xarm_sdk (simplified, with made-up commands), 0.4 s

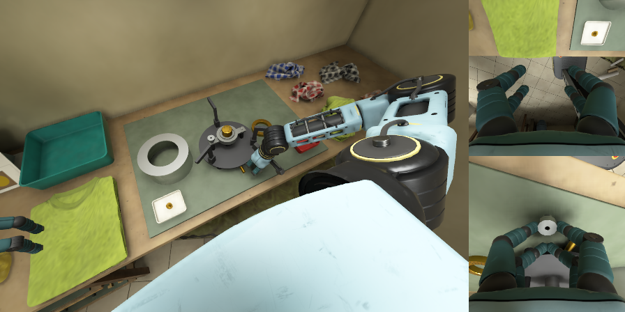R 329 -296 42, 18 4 -98, -14 99 2, 22, tips 18 -18 131, 19 20 131, -19 6 127, -19 -6 126. L 346 294 313, 0 -3 -100, -11 -99 2, 62, tips 19 39 131, 19 -39 131, -19 -39 131, -19 39 131. Base. Head -34 59. Camera 108 -38 665, 43 -29 -86, -56 -83 0
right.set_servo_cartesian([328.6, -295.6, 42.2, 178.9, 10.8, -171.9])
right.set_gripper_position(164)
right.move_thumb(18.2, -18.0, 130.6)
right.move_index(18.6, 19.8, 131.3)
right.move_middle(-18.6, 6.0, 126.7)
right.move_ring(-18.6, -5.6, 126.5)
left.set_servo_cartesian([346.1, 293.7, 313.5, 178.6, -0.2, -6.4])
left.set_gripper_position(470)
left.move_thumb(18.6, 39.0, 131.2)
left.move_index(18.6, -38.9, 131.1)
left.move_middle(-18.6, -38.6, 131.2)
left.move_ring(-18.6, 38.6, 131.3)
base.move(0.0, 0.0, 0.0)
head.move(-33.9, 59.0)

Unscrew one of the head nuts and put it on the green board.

right.set_servo_cartesian([329.4, -295.6, 41.8, 178.9, 10.7, -172.0])
right.set_gripper_position(295)
right.move_thumb(18.2, -28.7, 130.7)
right.move_index(18.6, 28.9, 130.5)
right.move_middle(-18.6, 21.6, 129.0)
right.move_ring(-18.6, -21.2, 128.8)
left.set_servo_cartesian([346.2, 293.7, 313.4, 178.5, -0.2, -6.4])
left.set_gripper_position(472)
left.move_thumb(18.6, 39.2, 131.2)
left.move_index(18.6, -38.4, 131.2)
left.move_middle(-18.6, -38.4, 131.2)
left.move_ring(-18.6, 38.9, 131.3)
base.move(-0.1, -0.1, 0.0)
